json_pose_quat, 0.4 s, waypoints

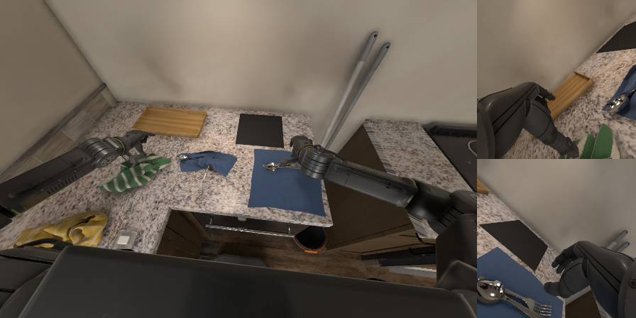R 536 -165 1052, 34 0 -94, 94 0 34, 27, tips 12 19 105, 17 61 106, 3 56 104, -11 58 102, -23 60 92. L 516 416 1042, 34 -4 -94, -94 9 -34, 60, tips 12 11 103, 13 -86 105, 6 -37 62, -8 -34 56, -18 -33 50. Base. Head 6 54. Camera 126 8 1541, 58 6 -81, 10 -100 0
{"right": {"position": [0.536, -0.165, 1.052], "rotation": [0.124, 0.696, 0.697, 0.121], "gripper": 0.027, "thumb": [0.012, 0.019, 0.105], "index": [0.017, 0.061, 0.106], "middle": [0.003, 0.056, 0.104], "ring": [-0.011, 0.058, 0.102], "little": [-0.023, 0.060, 0.092]}, "left": {"position": [0.516, 0.416, 1.042], "rotation": [0.114, -0.663, 0.729, -0.128], "gripper": 0.060, "thumb": [0.012, 0.011, 0.103], "index": [0.013, -0.086, 0.105], "middle": [0.006, -0.037, 0.062], "ring": [-0.008, -0.034, 0.056], "little": [-0.018, -0.033, 0.050]}, "base": [0.000, 0.000, 0.000], "head": [0.100, 0.948]}

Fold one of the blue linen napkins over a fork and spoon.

{"right": {"position": [0.536, -0.165, 1.053], "gripper": 0.060, "thumb": [0.012, -0.010, 0.104], "index": [0.014, 0.089, 0.104], "middle": [0.004, 0.036, 0.066], "ring": [-0.008, 0.034, 0.056], "little": [-0.018, 0.032, 0.052]}, "left": {"index": [0.013, -0.089, 0.103], "little": [-0.018, -0.033, 0.051]}}
